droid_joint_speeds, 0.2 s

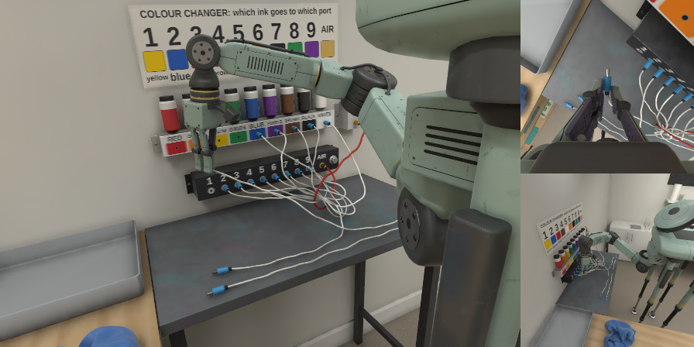R joints 28 111 -71 96 109 -99 38, 683 217 208, 11 8 -99, 58 -81 0, 12. Torso joints 582. Base. Camera -10 360 416, 88 -35 -33, -40 -91 -8

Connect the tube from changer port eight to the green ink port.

[0.27, 0.20, 0.15, -0.13, 0.12, -0.18, 0.38, 1.00, 0.002, 0.000, 0.000, 0.00]
